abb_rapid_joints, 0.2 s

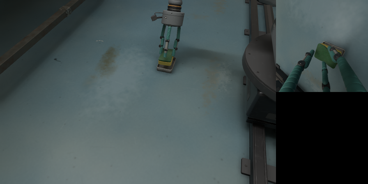R joints 25 2 69 94 29 41 44, 538 -120 93, 0 42 -91, 87 -44 -20, 58. Torso joints 128. Camera 371 770 756, 24 -65 -72, -95 -32 -2
MoveAbsJ [25.4,2.3,69.1,94.4,29.1,41.1,44.2], vmax, fine, tool0;
g_MoveTo 57.8;
Set_torso [127.9];

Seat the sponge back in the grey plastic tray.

MoveAbsJ [25.6,2.6,72.8,91.6,29.6,40.5,43.0], vmax, fine, tool0;
g_MoveTo 57.5;
